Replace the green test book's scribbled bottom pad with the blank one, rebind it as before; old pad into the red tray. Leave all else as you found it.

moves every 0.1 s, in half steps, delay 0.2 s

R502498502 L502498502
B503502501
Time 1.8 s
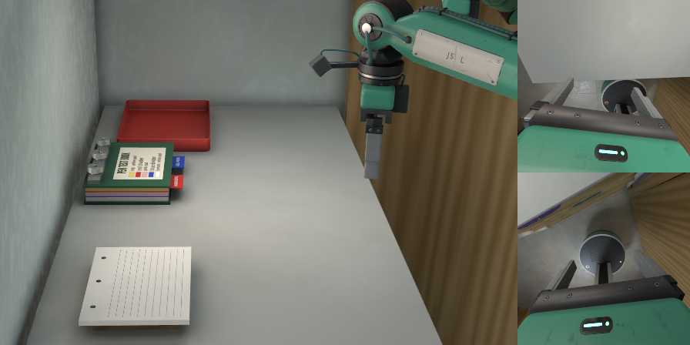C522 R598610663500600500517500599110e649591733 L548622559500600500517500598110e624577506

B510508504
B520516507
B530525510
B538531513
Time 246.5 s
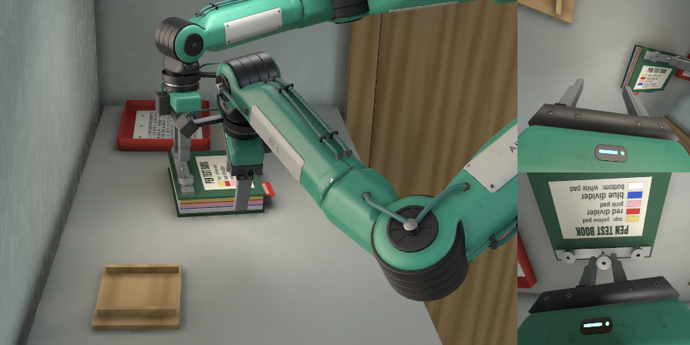C522 R470647619500600500532500405026e546579672 L495636562493592537483462591075e551611469

R502500500
R502506500
R504514500
R504514500
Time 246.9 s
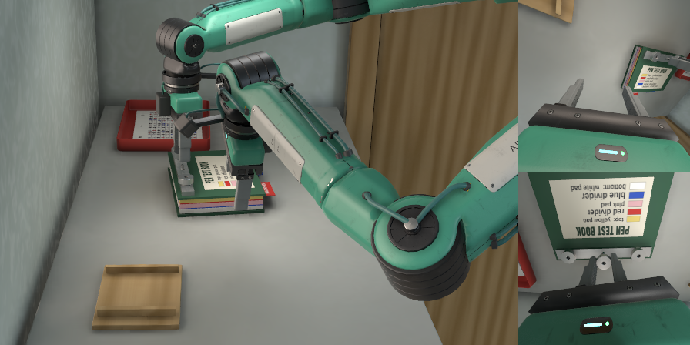C522 R470648619500600500532500405026e546579672 L495636562493592537483462591075e551611469

R502512500
hold
hold
hold
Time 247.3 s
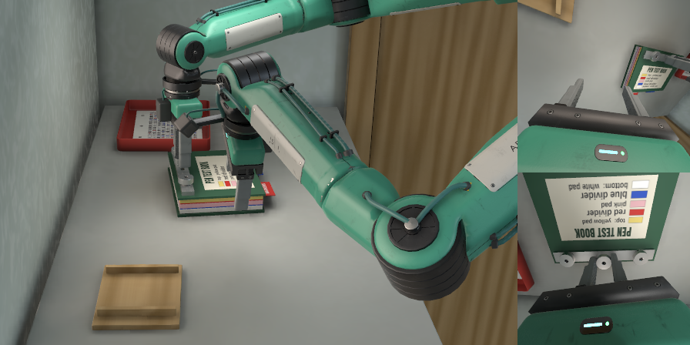C522 R470650619500600500532500405026e547581671 L495636562492592537483462591075e551611469

hold
hold
hold
hold
R502498500
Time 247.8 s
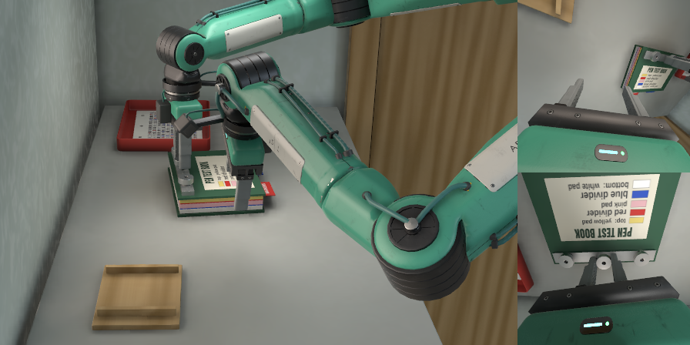C522 R470651619500600500532500405026e547581671 L495636562493592537483462591075e551612470

hold
R502500500
R502502500
R502502500
R502502498
hold
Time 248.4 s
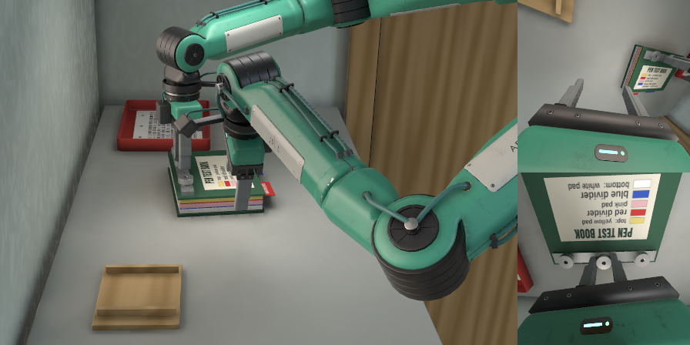C522 R470652619500600500532500405026e547581671 L495636562493592537483462591075e551611469

R502504498
hold
hold
R502502500
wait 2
R502498500
hold
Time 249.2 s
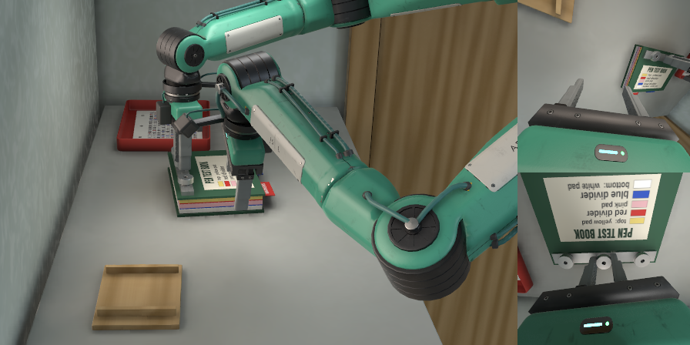C522 R470652619500600500532500405026e547582671 L495636562493592537483462591075e551611470

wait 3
R502498500500548500506
R502500500500596500500
R502500500500612500500
R502500500500612500500e498508492
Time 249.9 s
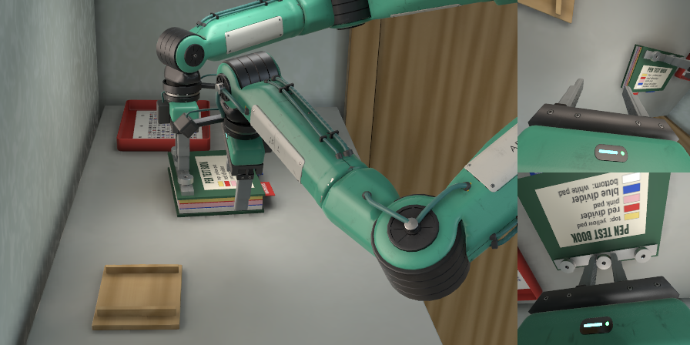C522 R470652619500600500518500402026e547582671 L495636562493592537483462591075e551611469

R502500500500614500500
R502500500500614500500
R502500502498614500500
R502500502498614500500
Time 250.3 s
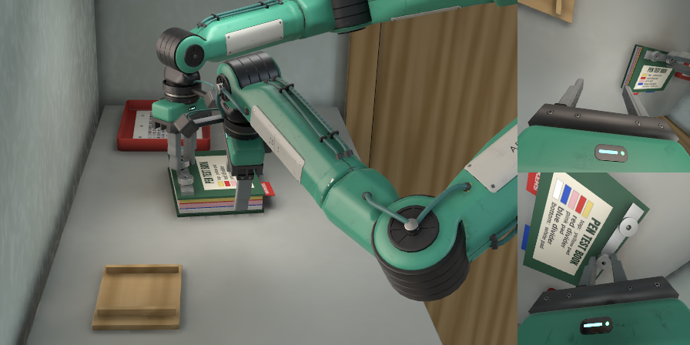C522 R470652619500600500438500421027e547584671 L495636562493592537483462591075e551612469

R504500502500614500500e500510492
R504500502500614500500
R504500502500614498500
R504500502500614498500
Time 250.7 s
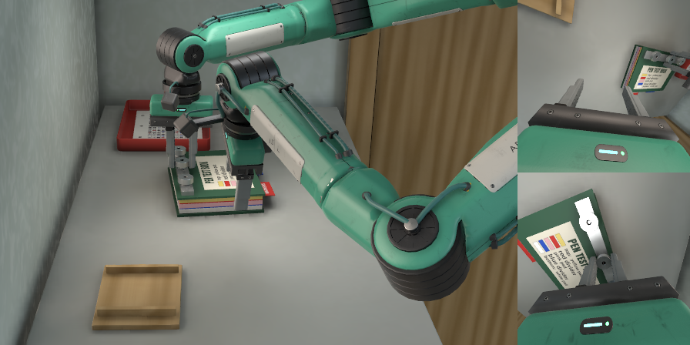C522 R470652619500600500400500507027e548587670 L495636562493592537483462591075e551611469

R504500502500614498500e500512490
R506500502498614498500
R506500502498614500500
R506500502500614498500
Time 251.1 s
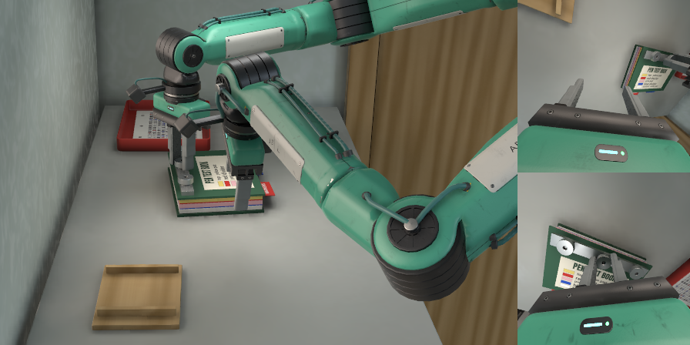C522 R469652619500600500440500580027e549590669 L495636562493592537483462591075e551612469

R506500500500614498500e500514486
R506500500500614498500
R506500500498612500500
R506500500498614500500
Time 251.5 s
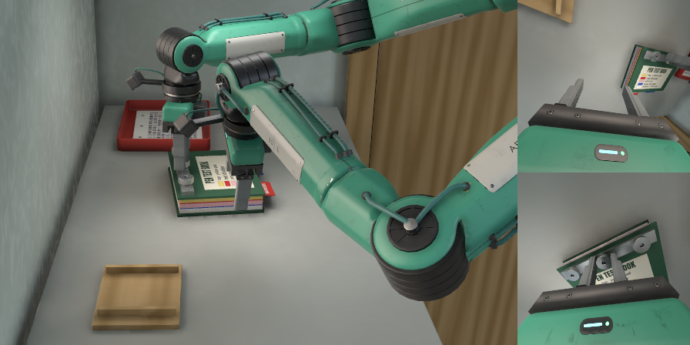C522 R470652619500600500512500599027e550594668 L495636562493592537483462591075e551611469

R506500500498614498500e500516486
R504500498500614498500
R504500498500614498500
R504500498500614500500
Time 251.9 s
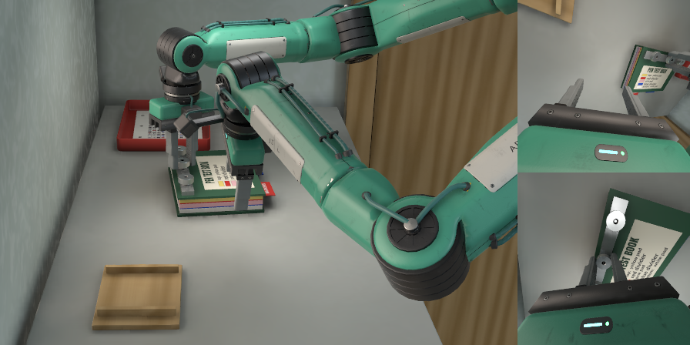C522 R470652620500600500588500547027e551598666 L495636562493592537483462591075e551611469

R504500498500614500500e502518484
R504500498498598500510
R504500498498518500508
R502500500500428500500
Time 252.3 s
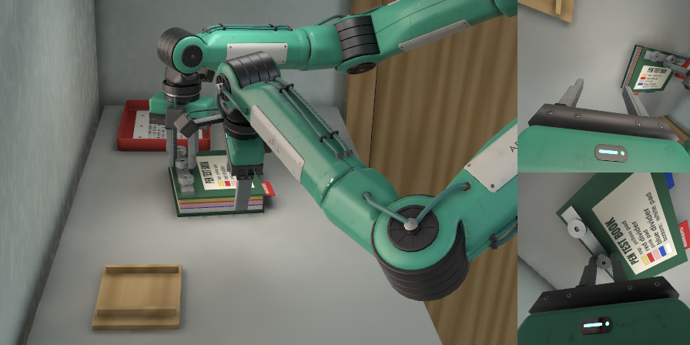C522 R470652620500600500594500465027e552602664 L495636562493592537483462591075e551612469

R500496500500388502500e490474508
R502498498500382500500
R502496500500380500500
R502498500500382500500
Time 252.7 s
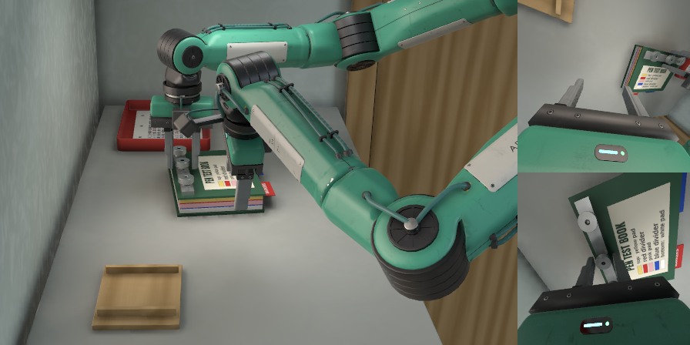C522 R470652619500600500599500514035e552601665 L495636562493592537483462591075e551611469

R502498500500382502500e490476508
R502496498500382502500
R502496500500382500500
R502496498500382500500
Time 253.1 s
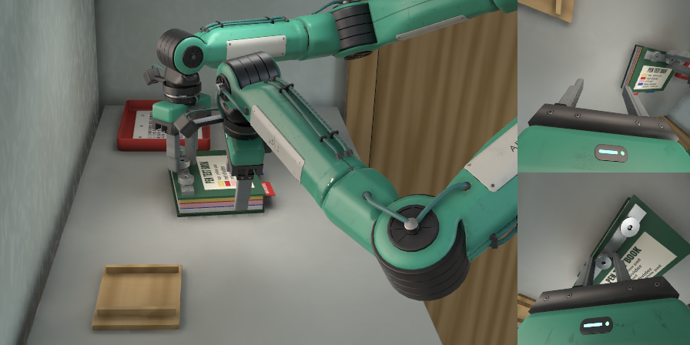C522 R470652620500600500551500586035e551596667 L495636562493592537483462591075e551611469

R502498498500380500500
R502498500502380500500e492480500
R502496500500382502500
R502498500500382502500
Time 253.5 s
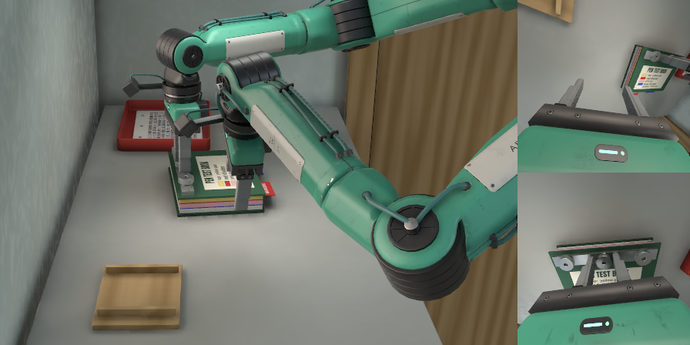C522 R470652619501600500464501593035e550593668 L495636562493592537483462591075e551611469

R502498500500382500500
R502496500500380500500e490484496
R502498498500382500500
R502498500502382502500
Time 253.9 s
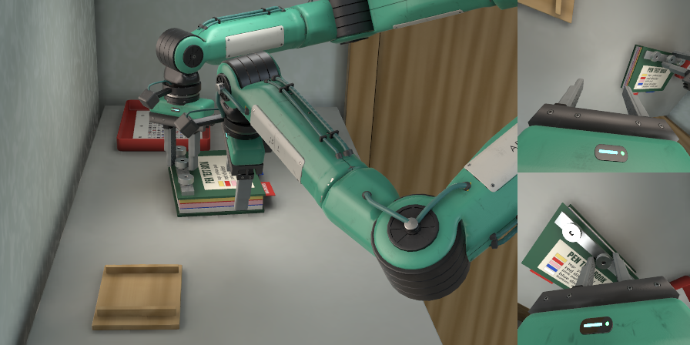C522 R470652619501600499405501530035e549589670 L495636562493592537483462591075e551611469

R504498500500382502500e494486500
R504498500500380500500
R502496498500382500500
R500496498500382502500
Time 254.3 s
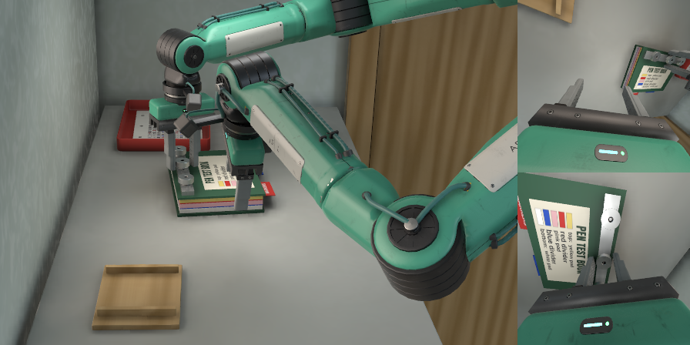C522 R470652620500600500411500454035e548586671 L495636562493592537483462591075e551612469

R502498500500382502500e494486498
R504498500500390500500
R502496498500430500500
R502498498
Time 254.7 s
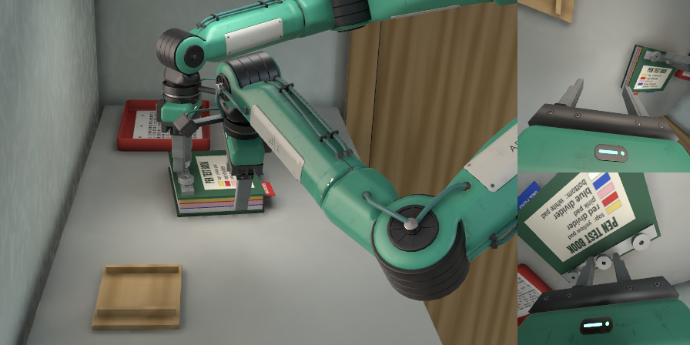C522 R470652620500600500491500400035e547583671 L495636562493592537483462591075e551611469

hold
hold
hold
R502498500500550500490
R502498500500600500500
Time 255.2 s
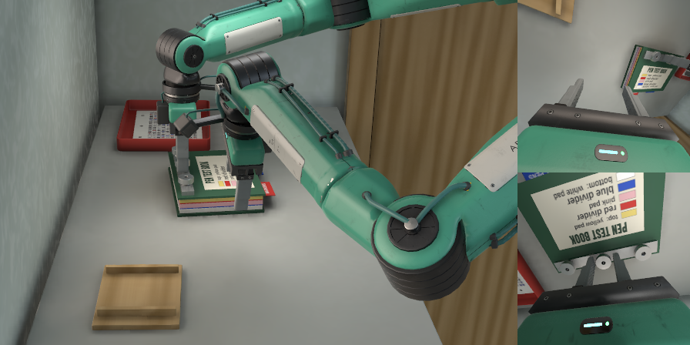C522 R470652619500600500512500401035e547582671 L495636562493592537483462591075e551611469

R502498498500616500500e498508492
R502498498500618500495
R502498500500618500500
R502498500500614500500
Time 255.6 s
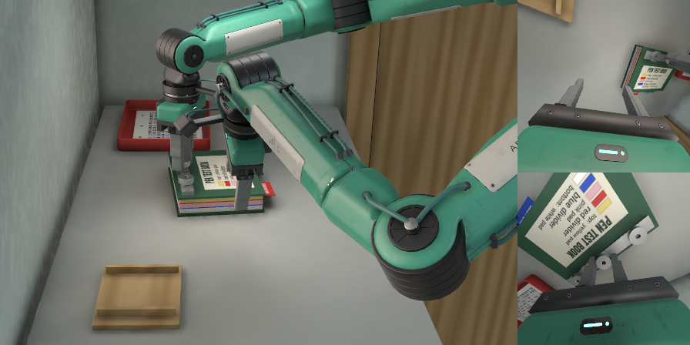C522 R470652620500600500454500411027e547584671 L495636562493592537483462591075e551611469

R502498500500586500500
R502498500500556500500
R502498498500542500500e496500492
R502498498500540500500
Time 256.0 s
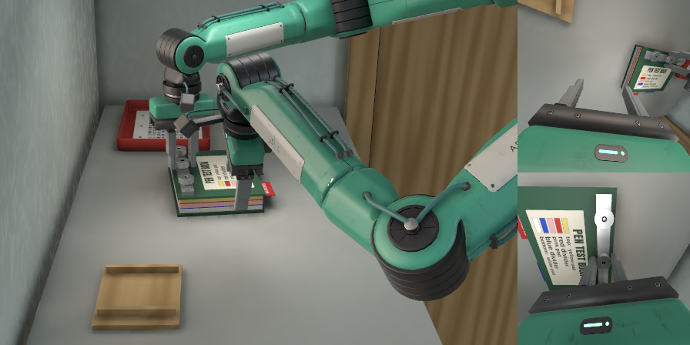C522 R470652620500600500406500465027e548587670 L495636562493592537483462591075e551611469

R502498500500540500500
R502498500500544500500
R504498500500572500500
R504498500498602500500
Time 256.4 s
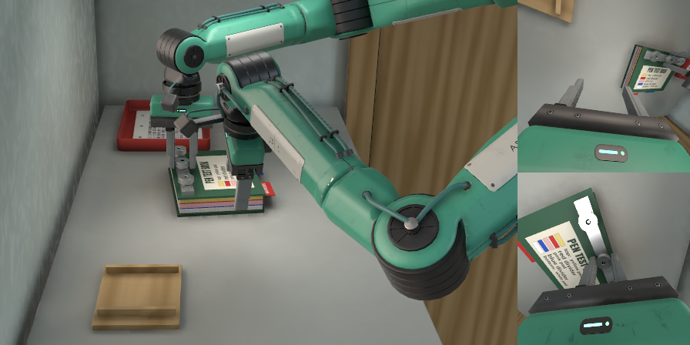C522 R470652620500600500400500501027e548587670 L495636562493592537483462591075e551611469

R502498500498614498500e500512490
R502498500500618498500
R502498500500618500500
R502498500500618500500
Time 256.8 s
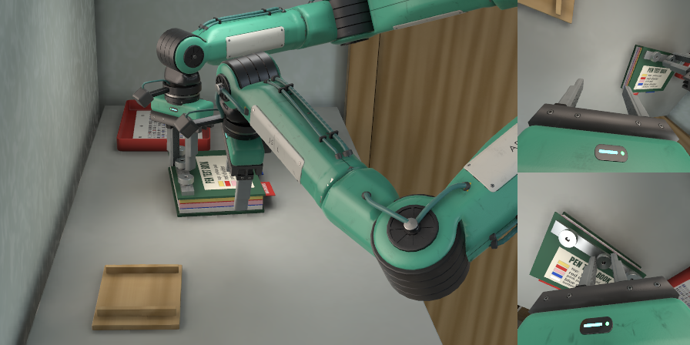C522 R470652619500600500424500564027e549590670 L495636562493592537483462591075e551612469

R504498500500620500500e502514490
R504498500500618500500
R504498500498620500500
R504498500498620500500e502518488
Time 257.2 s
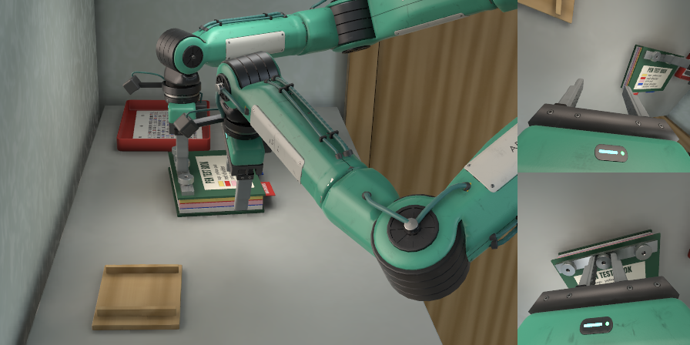C522 R470652619500600500491500600027e550593668 L495636562493592537483462591075e551611469

R504498500500618500500
R504498500500612500500
R504498500500586500500
R504498500500556500500
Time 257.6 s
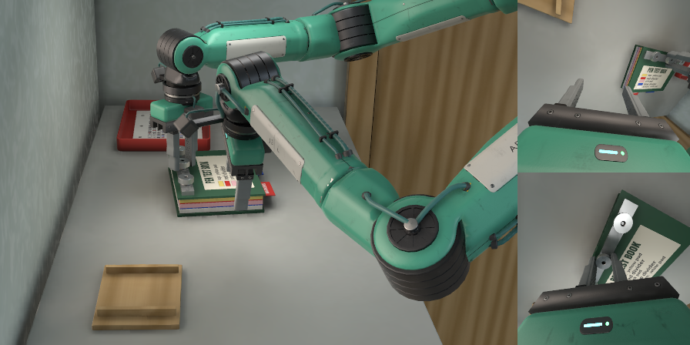C522 R470652619500600500580500560027e551597667 L495636562493592537483462591075e551611469

R504498500500542500500e496500492
R504498500500538500500
R504498500500538500500
R504498500500544500500
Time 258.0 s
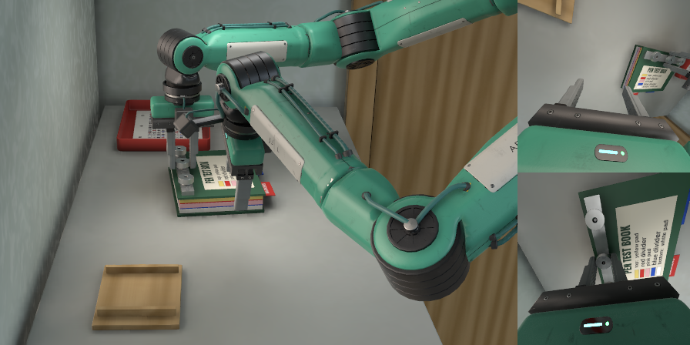C522 R470652619500600500599500513027e552600665 L495636562493592537483462591075e551611469

R504498500500572500500
R504498500500586498510
R504498500500516500508e496498496
R502498498500430500500
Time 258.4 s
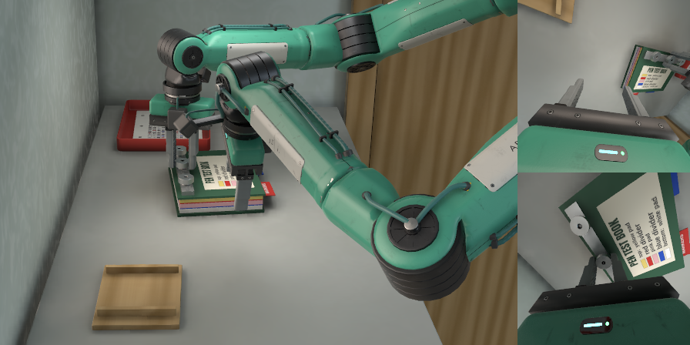C522 R470652619500600500598500483027e552602664 L495636562493592537483462591075e551611469

R500496500500390500500
R502498500500380500500
R502498500500380500500e492476510
R502498498500380500500
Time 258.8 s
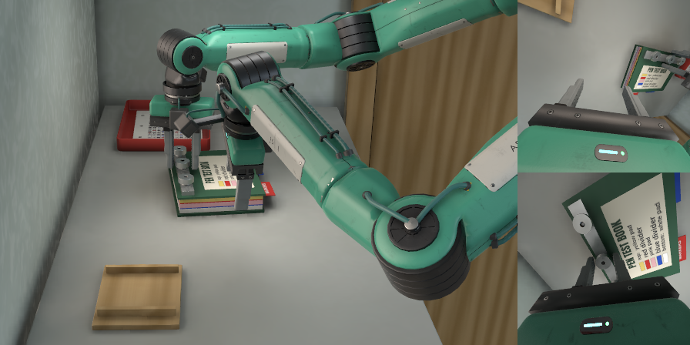C522 R470652620500600500600500502035e552600665 L495636562493592537483462591075e551611469

R502496500500382500500
R502498500500382500500
R502498500500382500500e492478502
R502496498500382500500
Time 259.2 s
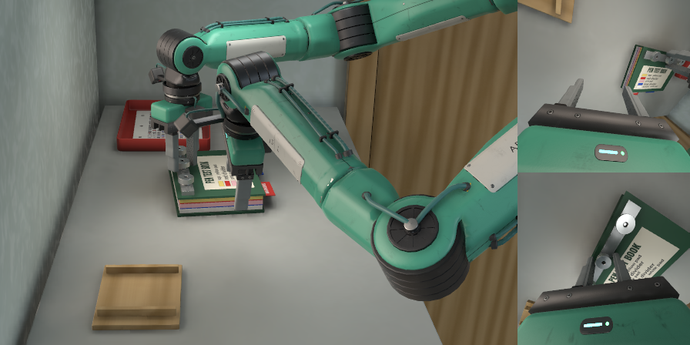C522 R470653620500600500560500580035e550596667 L495636562493592537483462591075e551612469

R502496498500380500500
R502498498500382500500
R502498500500382500500
R502498500500382500500e492480502
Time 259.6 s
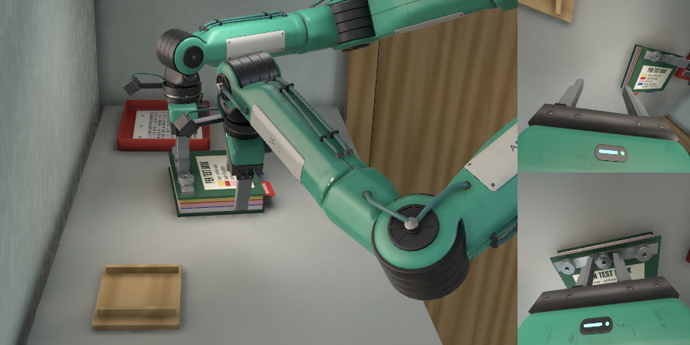C522 R470653619500600500486500599035e549592669 L495636562493592537483462591075e551611469

R502498500500382500500
R502496500500380502500
R502496500500382502500
R502496500500382500500
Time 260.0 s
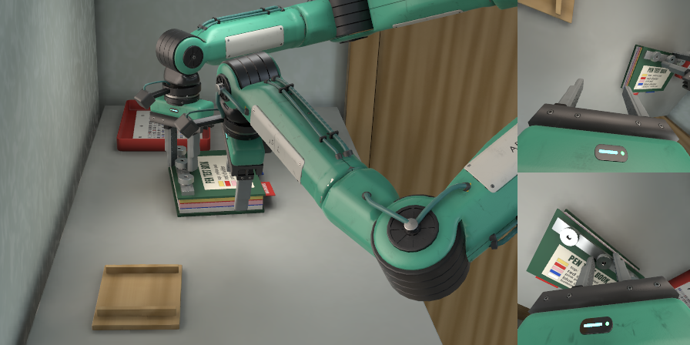C522 R470653619500600500414500550035e548588670 L495636562493592537483462591075e551612469

R502498498500382500500e492482496
R502498498500382500500
R502496500500382502500
R504498498500380502500
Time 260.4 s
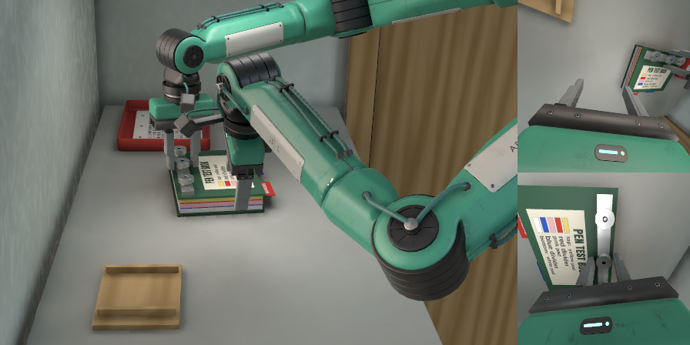C522 R470653619500600500411500454035e548586670 L495636562493592537483462591075e551612469

R502498500500382502500
R502498498500390500500e494490494
R502498500502430500500
hold
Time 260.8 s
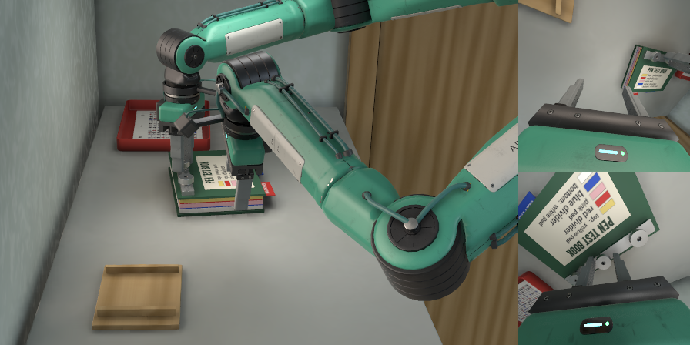C522 R470652620500600499481499402035e547584671 L495636562493592537483462591075e551612469

hold
hold
hold
R502498498500550500489
R502498498500600500500
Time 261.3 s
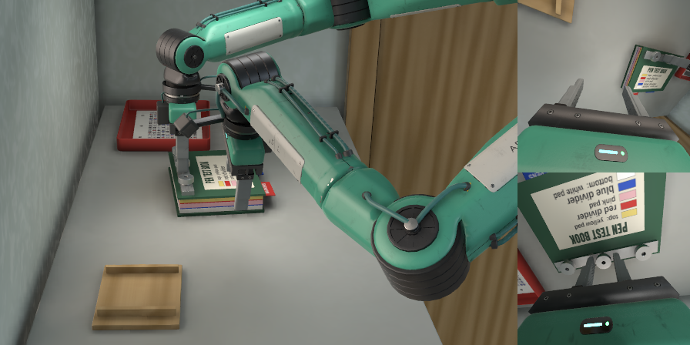C522 R470652620500600500511500401035e547582671 L495636562493592537483462591075e551612469

R504498498498616500500e500508494
R504498498498618500500
R502498498500618500495
R502498498500618500500
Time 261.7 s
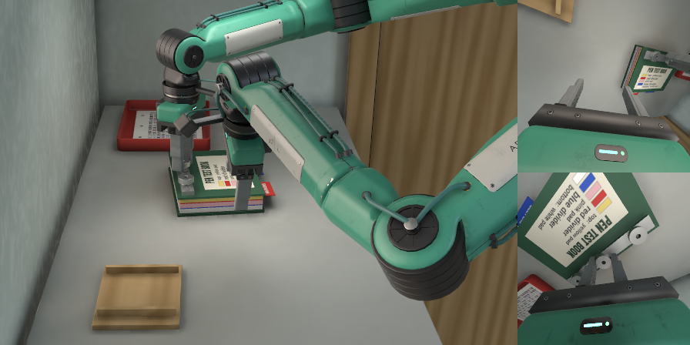C522 R470652620500600500464500407027e547584671 L495636562493592537483462591075e551611469

R502498498500620500500e498512490
R502498498500620500500
R502498498498620500500
R502498498498618500500
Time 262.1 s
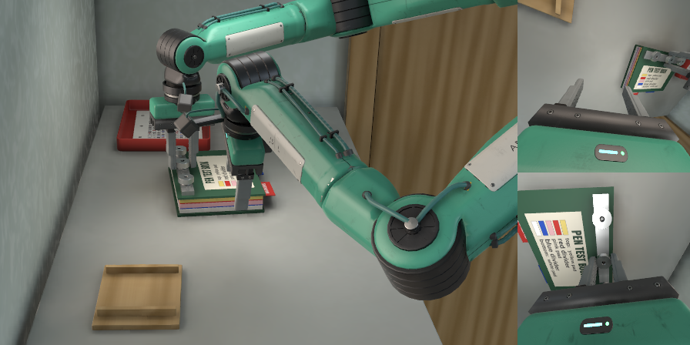C522 R470652620500600500402500480027e548586670 L495636562493592537483462591075e551611469

R502498498500618500500e498512488
R502498498500620498500
R502498498498620500500
R502498498498618500500
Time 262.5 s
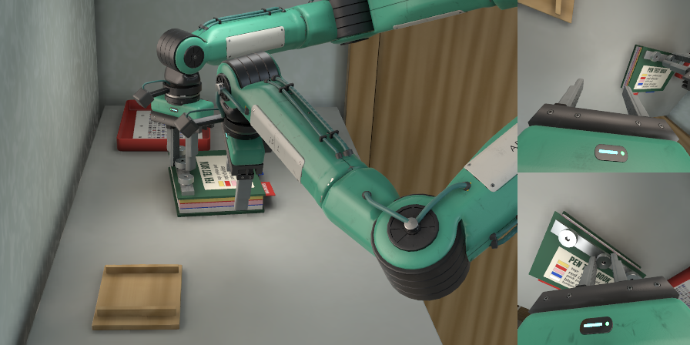C522 R470652620500600500423500564027e549590670 L495636562493592537483462591075e551611469

R502500500498618500500e500512490
R502500500500620500500
R502500500500618500500
R502500500500620500500
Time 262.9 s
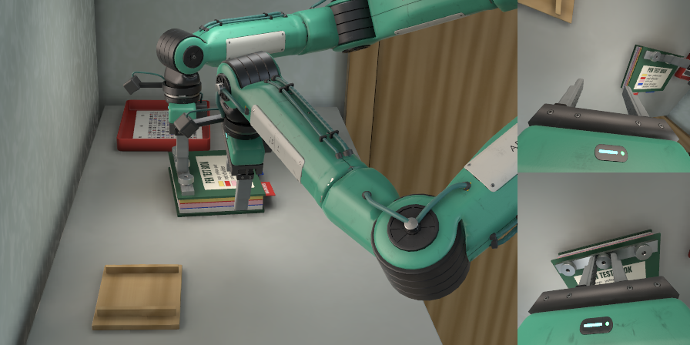C522 R470652619500600500503500600027e550593668 L495636562493592537483462591075e551611469

R502500500498620500500
R502500500498612500500e502516488
R502500500500586500500
R502500500500558500500
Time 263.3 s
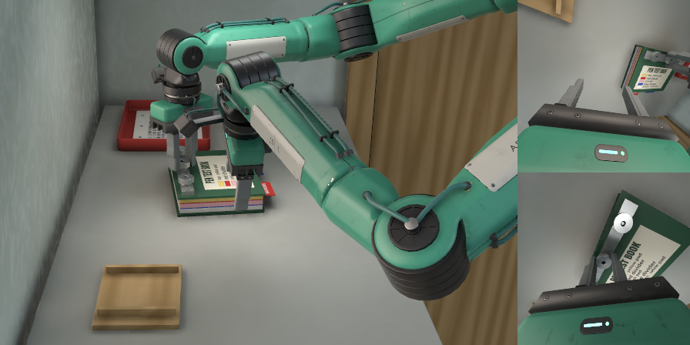C522 R470652619500600500580500560027e551598666 L495636562493592537483462591075e551611469

R504500500500542500500
R504500500500538500500
R504500500500540500500
R504500500500544500500
